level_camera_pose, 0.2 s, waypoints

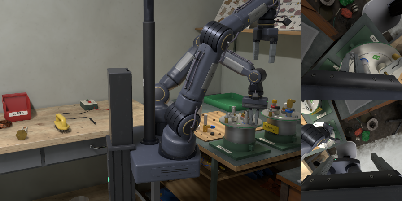R 455 160 1313, 0 100 0, 20 0 -98, 110. L 488 482 1475, 0 100 0, -91 0 41, 12. Base. Camera 655, 0 25 97, 100 1 0
R614540578500600500520500402110 L622621619500600500409500541012 B500500500

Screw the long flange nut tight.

L622620618500600500440500580000
